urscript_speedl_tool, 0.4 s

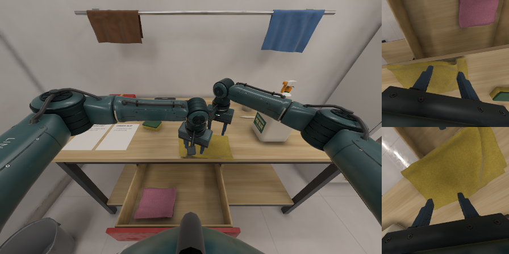R 118 381 459, 0 100 6, -92 -3 38, 55. L 14 388 358, -2 97 23, -92 -10 37, 55. Base. Head 0 38. Camera 1213, 0 62 79, 100 0 0

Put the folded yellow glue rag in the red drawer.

speedl(in_tool([-0.017, 0.105, 0.060, 0.05, 0.17, -0.56]), a=5) # right
rq_move(127) # right
speedl(in_tool([-0.059, -0.065, 0.052, 0.02, 0.09, -0.54]), a=5) # left
rq_move(127) # left
set_base([0.000, 0.000, 0.000])
set_head([0.00, 0.00])
